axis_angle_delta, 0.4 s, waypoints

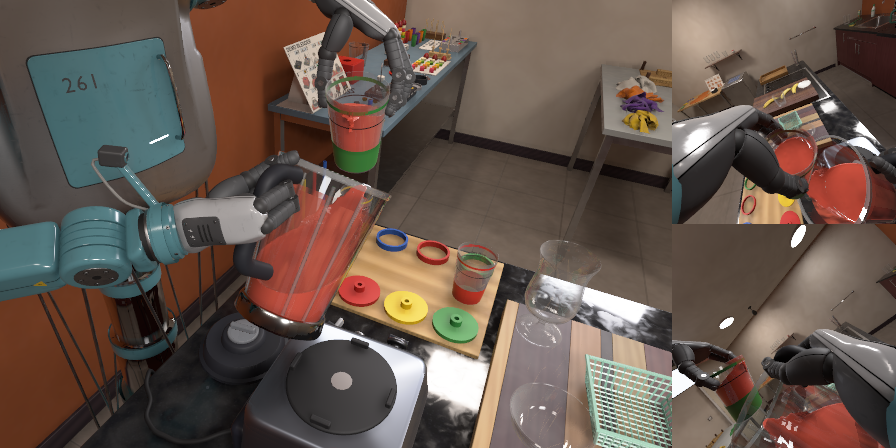R 465 24 393, 0 100 6, 98 -1 18, 0, tips 45 53 117, 21 40 66, 5 40 64. L 464 136 462, 15 -28 -95, -88 -47 0, 66, tips 14 -6 125, 21 -87 125, 4 -87 126. Base. Camera 793 -310 651, -51 65 -56, 76 64 5

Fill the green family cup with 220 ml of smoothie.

right position: -0.1 0.0 0.2; rotation: -0.59 -0.81 0.01 0.3; thumb: -2.0 1.6 -0.6; index: 0.0 0.3 -0.2; middle: 0.0 0.2 -0.3
left position: -0.3 2.1 0.3; rotation: -0.88 -0.47 0.00 11.1; gripper: 5.1; thumb: 0.1 -2.2 -0.1; index: 0.0 1.4 -0.1; middle: 0.0 0.8 -0.2
